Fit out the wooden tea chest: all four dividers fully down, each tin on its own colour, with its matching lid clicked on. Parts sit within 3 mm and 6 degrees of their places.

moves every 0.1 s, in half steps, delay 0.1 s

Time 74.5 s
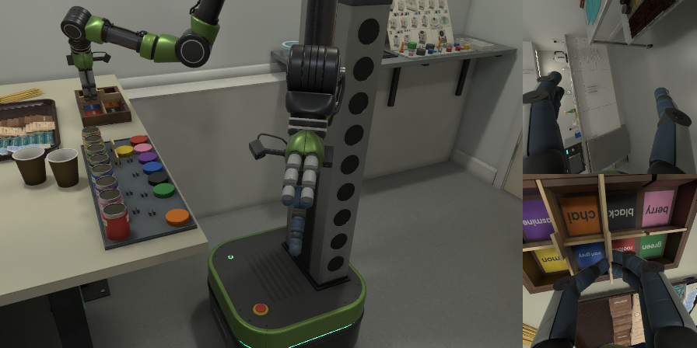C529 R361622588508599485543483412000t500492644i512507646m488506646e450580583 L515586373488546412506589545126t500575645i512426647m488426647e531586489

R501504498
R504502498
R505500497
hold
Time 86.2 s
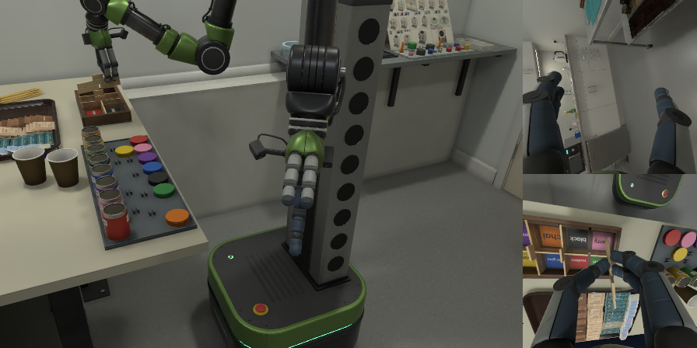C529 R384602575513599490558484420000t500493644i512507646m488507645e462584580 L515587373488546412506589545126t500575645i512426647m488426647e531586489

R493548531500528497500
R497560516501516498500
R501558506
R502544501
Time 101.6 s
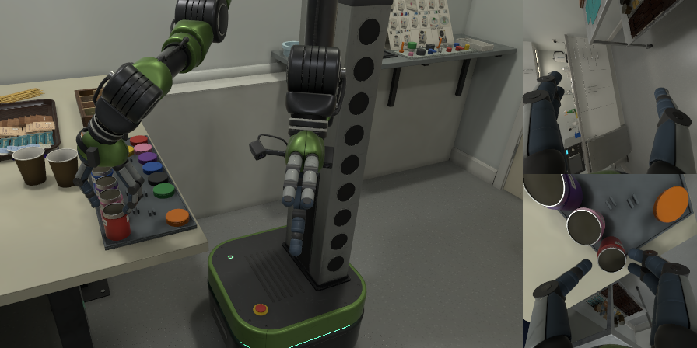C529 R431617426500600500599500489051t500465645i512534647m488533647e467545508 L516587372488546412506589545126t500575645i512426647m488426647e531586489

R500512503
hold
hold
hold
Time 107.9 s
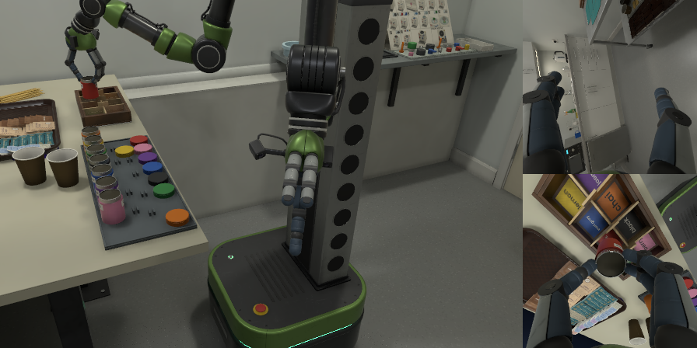C529 R365605582500600500598500482035t500474645i512526646m488527646e461583583 L515587373488546412506589545126t500575645i512426647m488426647e531586489

hold
R503504500
R504510498
R504522498
R504532498
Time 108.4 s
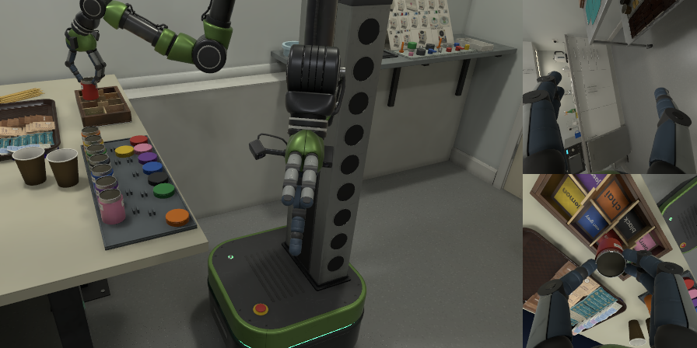C529 R365606581500600500598500482035t500474645i512526646m488527646e461584583 L515587373488546412506589545126t500575645i512426647m488426647e531586489

R503540500
R503542500
R502540501
R502536501
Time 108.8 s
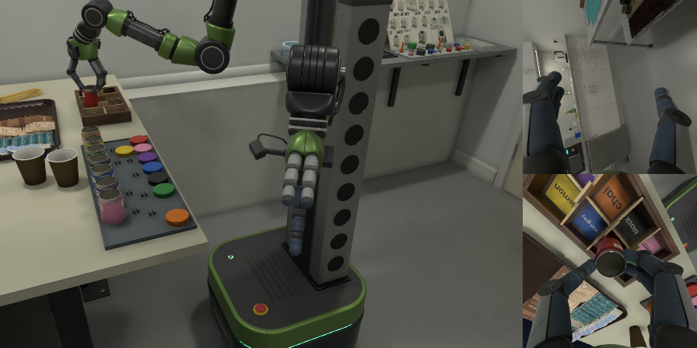C529 R365613581501600500598499482035t500474645i512526646m488527646e464584583 L515587373488546412506589545126t500575645i512426647m488426647e531586489

R502528501
R502522501
R502514501
R502510501
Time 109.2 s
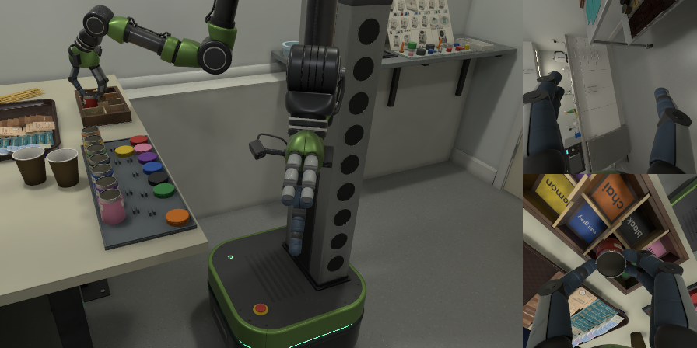C529 R365618581501600500598500482035t500474645i512526646m488527646e465584583 L515587373488546412506589545126t500575645i512426647m488426647e531586489

Rt500514497i500487496
R503502500
hold
hold
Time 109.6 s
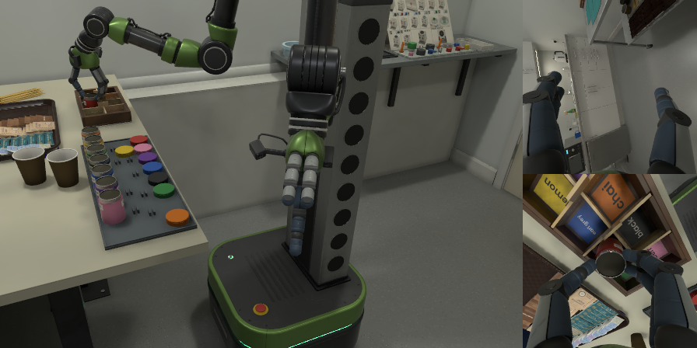C529 R365618581500600500598500482035t500473645i512525646m488526646e465584583 L515587373488546412506589545126t500575645i512426647m488426647e531586489

Rt500507498i500494498m500494498
Rt500500499i500500501m500500501
R502500501t500499500i500501500m500502500
Rt500498500i500503500m500503500
Rt500497500i500504500m500504500
Rt500495500i500506500m500505500
Rt500495500
hold
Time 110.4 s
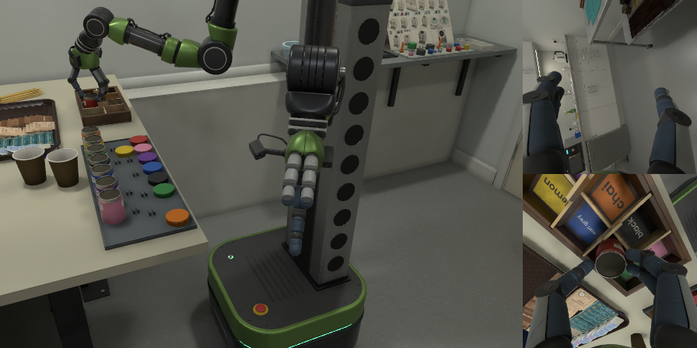C529 R365619581501600500598499482046t500468645i512531646m488532646e465584583 L515587373488546412506589545126t500575645i512426647m488426647e531586489

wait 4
R503494500
R503486500
R502472501
R502454501
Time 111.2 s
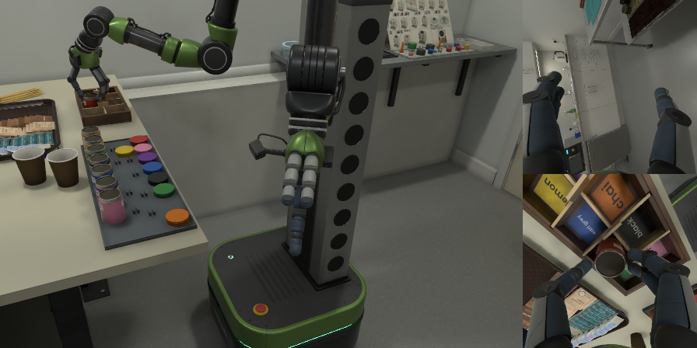C529 R365618581500600500598500482050t500465645i512533646m488533646e465584583 L515587373488546412506589545126t500575645i512426647m488426647e531586489

R505442494
R509438479
R518446455500498500500
R528458430500496500500
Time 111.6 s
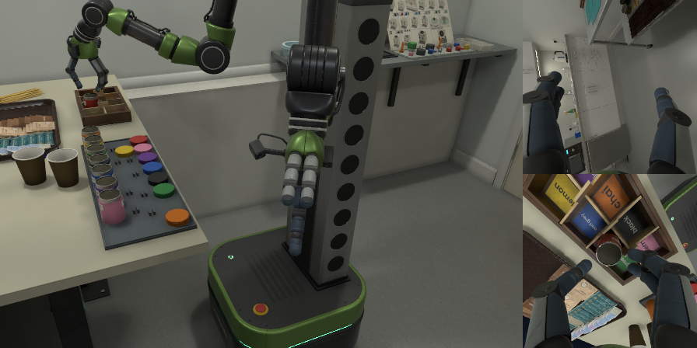C529 R366609580500600500598500482050t500465645i512533646m488533646e463584583 L515586373488546412506589545126t500575645i512426647m488426647e531586489

R539470406
R546476391500496500500
R548482382500496500500
R551486379498494499500
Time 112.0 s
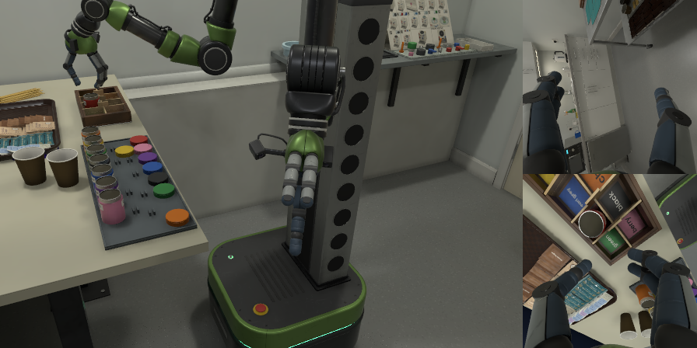C529 R371603565500600500599500484050t500465645i512533646m488533646e465584580 L515587373488546412506589545126t500575645i512426647m488426647e531586489

R549492378498494499500
R551494379498494499500
R548496379500494500500
R551498379
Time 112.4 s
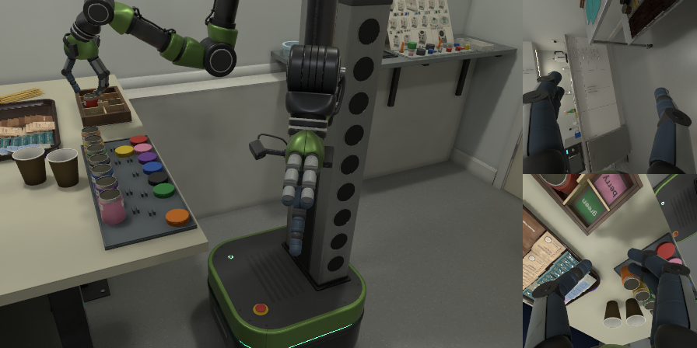C529 R380602544500600500599500487050t500465645i512533646m488533646e466584575 L515587373488546412506589545126t500575645i512426647m488426647e531586489

R551502379498494499500
R551504379498494499500
R548508379498494499500
R548510379
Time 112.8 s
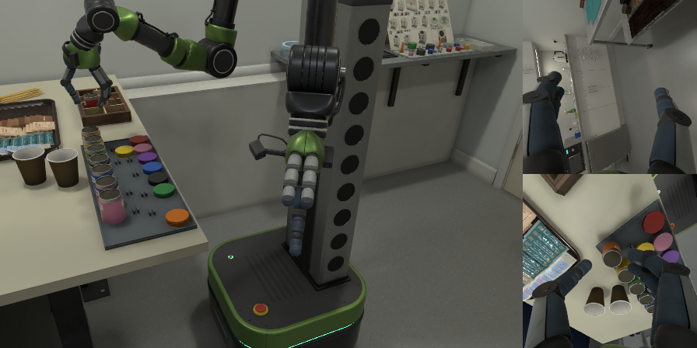C529 R388602522500600501600500491050t500465645i512533646m488533646e466583569 L515587373488546412506589545126t500575645i512426647m488426647e531586489

R547514384499496502500
R548518389499494502500
R541526407
R531534430498496499500
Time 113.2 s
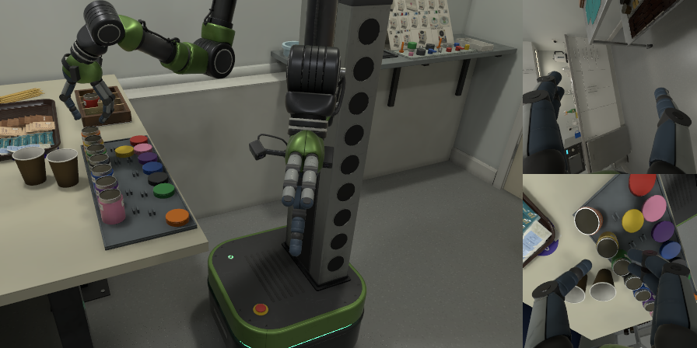C529 R396604502500600501600500493050t500465645i512533646m488533646e465582561 L515587372488546412506589545126t500575645i512426647m488426647e531586489

R521534455
R509530479
R504520495
hold
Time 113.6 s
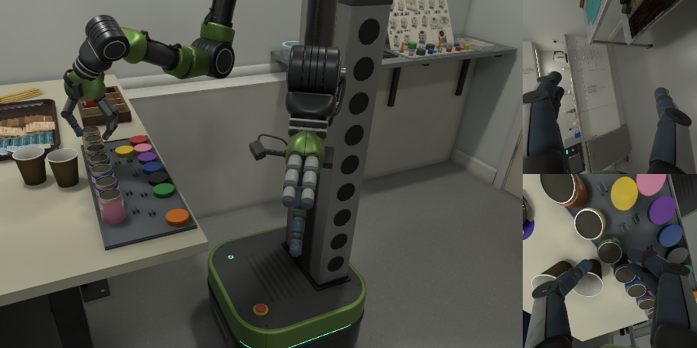C529 R400610491500600501600500495050t500465645i512533646m488533646e465581557 L516587372488546412506589545126t500575645i512426647m488426647e531586489

R500504503
hold
hold
hold
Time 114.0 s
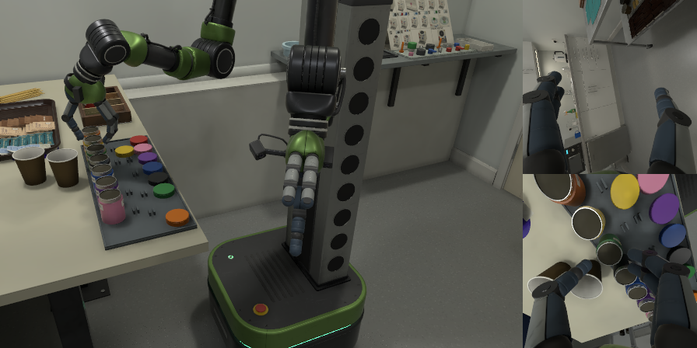C529 R400612491500600500600500495050t500465645i512533646m488533646e465581558 L516587372488546412506589545126t500575645i512426647m488426647e531586489

hold
hold
R502498504
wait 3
R499504504
R499510504
R498520506
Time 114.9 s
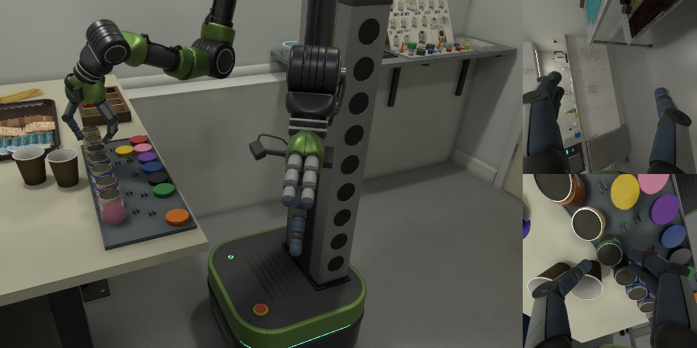C529 R400612492500600500600500495050t500465645i512533646m488533646e465581558 L516587372488546412506589545126t500575645i512426647m488426647e531586489

R499528504
R500532503
R502530501
R500520500
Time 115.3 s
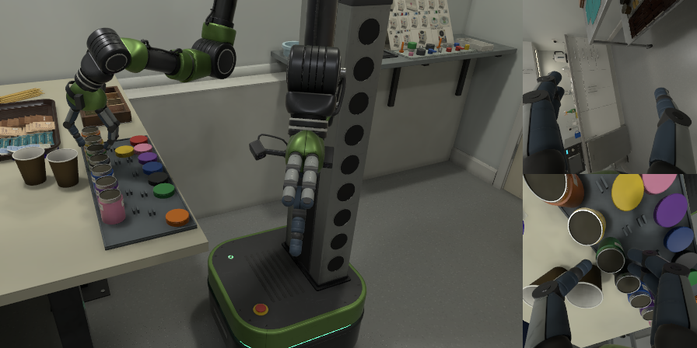C529 R400617492500600500600500495050t500465645i512533646m488533646e466581559 L516587372488546412506589545126t500575645i512426647m488426647e531586489

R500514503
R500506503
hold
hold
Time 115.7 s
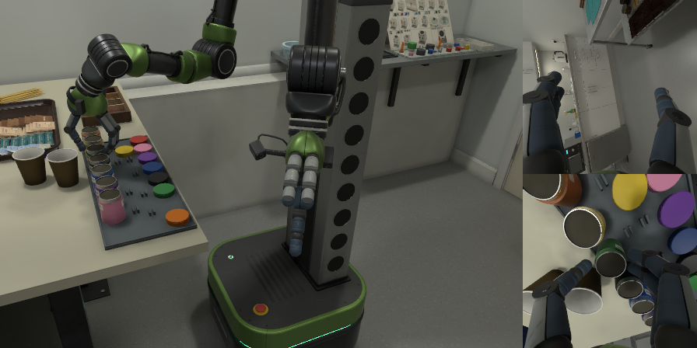C529 R400619492500600500600500495050t500465645i512533646m488533646e466581560 L516587372488546412506589545126t500575645i512426647m488426647e531586489

Rt500504500i500497500m500496500
Rt500512500i500489500m500489500
Rt500503500i500498500m500498500
Rt500501500i500499500m500498500
Rt500503500i500499500m500497500
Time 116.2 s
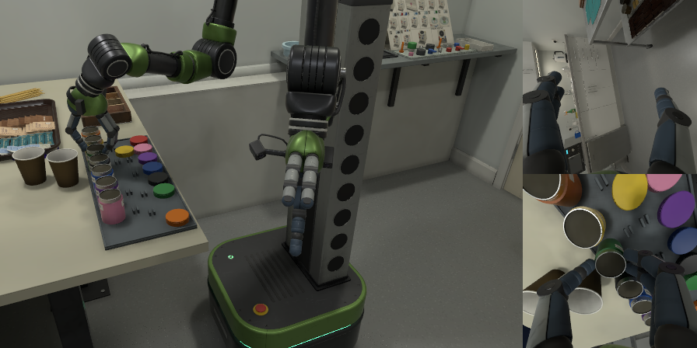C529 R400619492500600500600500495041t500471645i512528646m488529646e466581560 L516587372488546412506589545126t500575645i512426647m488426647e531586489

Rt500510498i500493499m500492499
Rt500516495i500488497m500488497
Rt500516495i500488497m500486496
Ri500488497m500485496
R500492503t500512497i500490498m500487497
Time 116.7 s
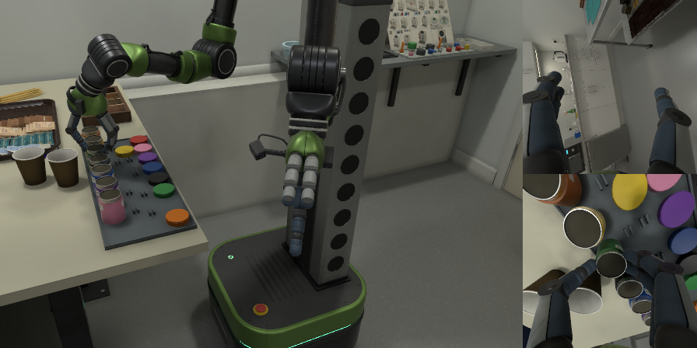C529 R400619492500600500600500495036t500474644i512526646m488528646e466581560 L516587372488546412506589545126t500575645i512426647m488426647e531586489

R500480503t500510498i500492499m500489498
R502460501
R502442501
R502422501m500490497
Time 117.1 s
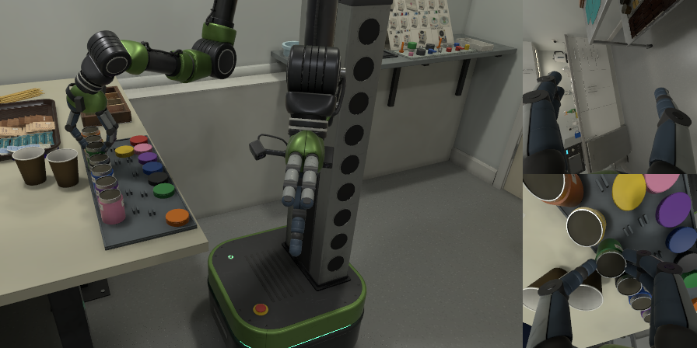C529 R400617492500600500600500495036t500473645i512525646m488527647e466581559 L515587372488546412506589545126t500575645i512426647m488426647e531586489

R500408503
R498408506t500512497i500491498m500489497
R495418516t500514496i500490497m500488497
R485436542t500515495i500489496m500486496
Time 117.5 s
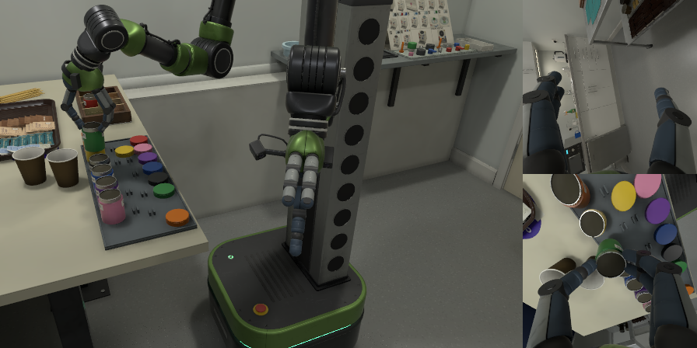C529 R400602492500600500600500495036t500473645i512525647m488527647e464580556 L516587372488546412506589545126t500575645i512426647m488426647e531586489

R476452568
R466466596i500489497
R458476613
R455482623500502500500
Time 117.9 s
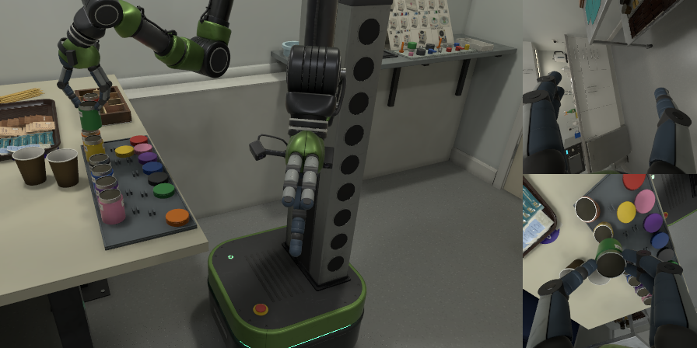C529 R396593502500600500600500495035t500474645i512525646m488527647e462580558 L516587372488546412506589545126t500575645i512426647m488426647e531586489

R454488625
R454492625
R456496626
R454500627502502501500
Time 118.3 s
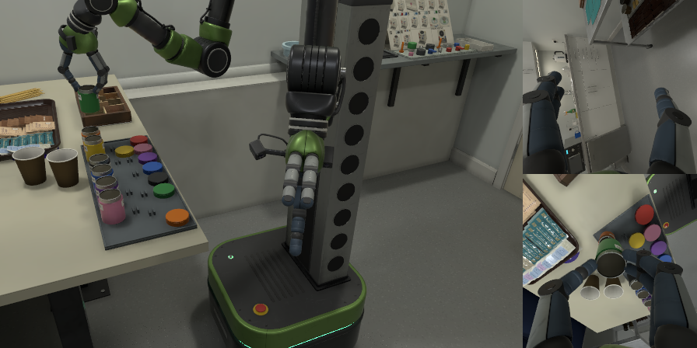C529 R388591523501600500600499494035t500474645i512525646m488527647e462582567 L515587373488546412506589545126t500575645i512426647m488426647e531586489

R454502627
R454506625t500509498i500493498m500490497
R455510623500502500500
R457518617
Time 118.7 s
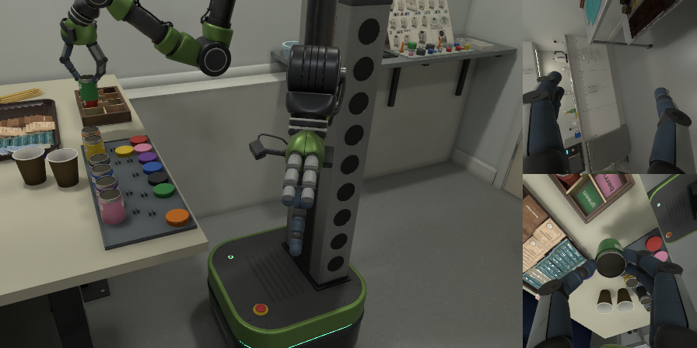C529 R380591545500600500600500493035t500474645i512525646m488527647e462583574 L515587373488546412506589545126t500575645i512426647m488426647e531586489

R462524608
R470532586
R478536562502502501500t500511497
R490534535
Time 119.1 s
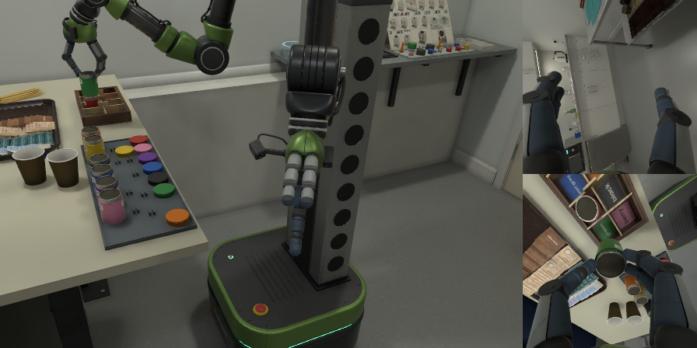C529 R373595564501600500600499493036t500473645i512525646m488527646e462584579 L515587373488546412506589545126t500575645i512426647m488426647e531586489

R495526516m500490498
R502516504
hold
hold
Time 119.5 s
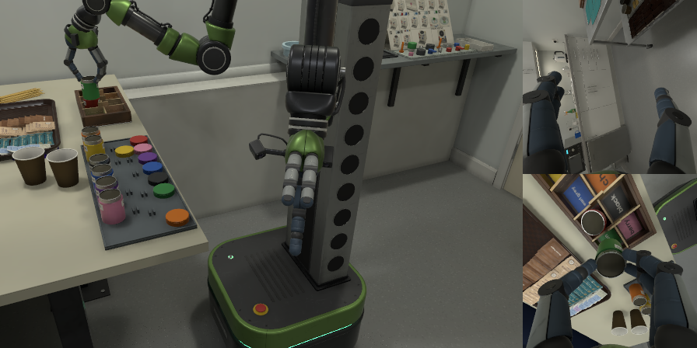C529 R371600568501600500600499492036t500473645i512525646m488527646e464584580 L515587373488546412506589545126t500575645i512426647m488426647e531586489

R500498500
hold
hold
R504504501
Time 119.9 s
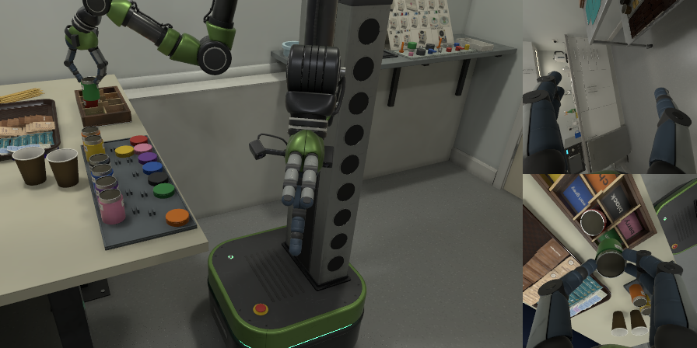C529 R371601568500600500600500492036t500473645i512525646m488527647e464584580 L515587373488546412506589545126t500575645i512426647m488426647e531586489

R506512502
R506528502
R504542501
R503552500
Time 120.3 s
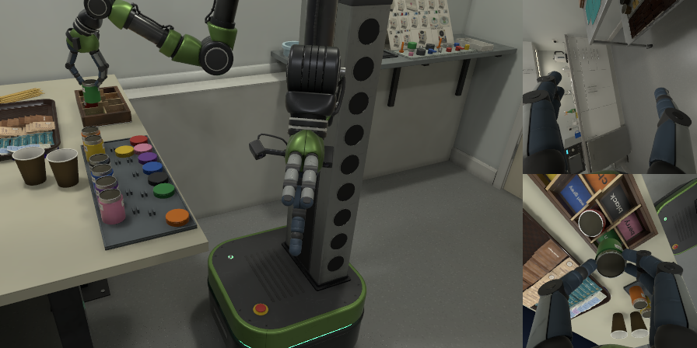C529 R372604568500600500600500492036t500473645i512525646m488527647e465584581 L515587373488546412506589545126t500575645i512426647m488426647e531586489

R502556501
R502552501
R502546501
R502536501
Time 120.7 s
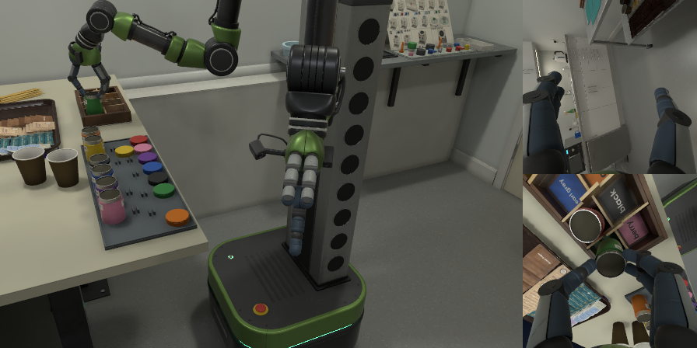C529 R371613568501600500600500492036t500473645i512525646m488527647e469585581 L515587373488546412506589545126t500575645i512426647m488426647e531586489

R502528501
R502520501
R502512501499500502500
hold
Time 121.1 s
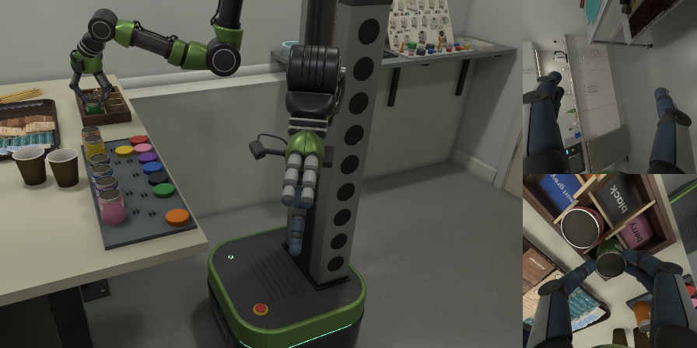C529 R372618568500600500600500492036t500473645i512525646m488527647e471585582 L515587373488546412506589545126t500575645i512426647m488426647e531586489

Ri500492498m500489497
Rt500512497i500491498m500488497
Rt500514496i500490497m500486496
Rt500515495i500489497
R502498501
Rt500515496
